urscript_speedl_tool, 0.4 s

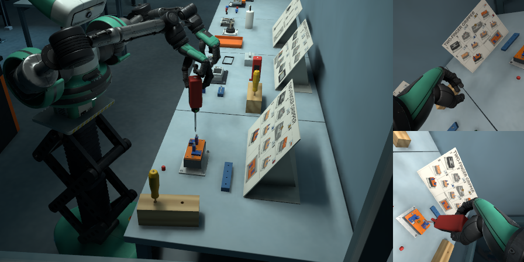R 1 548 1110, -5 94 -34, 100 7 4, 38, tips 12 18 125, 22 69 125, 7 71 126, -10 43 56, -21 37 54. L 55 608 1436, 1 100 -1, -90 1 44, 11, tips 15 -35 125, 24 -63 126, 7 -58 125, -9 -41 61, -21 -39 55. Base. Camera 883, 0 55 83, 100 0 0

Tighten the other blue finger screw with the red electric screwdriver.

speedl(in_tool([0.076, -0.028, 0.028, 0.14, 0.02, 0.40]), a=5) # right
rq_move(196) # right
set_thumb([0.000, 0.000, 0.000]) # right
set_index([0.000, 0.000, 0.000]) # right
set_middle([0.000, 0.000, 0.000]) # right
set_ring([0.000, 0.000, 0.000]) # right
set_little([0.000, 0.000, 0.000]) # right
speedl(in_tool([-0.003, 0.001, -0.002, 0.00, 0.00, 0.00]), a=5) # left
rq_move(227) # left
set_thumb([0.000, 0.000, 0.000]) # left
set_index([0.000, 0.000, 0.000]) # left
set_middle([0.000, 0.000, 0.000]) # left
set_ring([0.000, 0.000, 0.000]) # left
set_little([0.000, 0.000, 0.000]) # left
set_base([0.000, 0.000, 0.000])
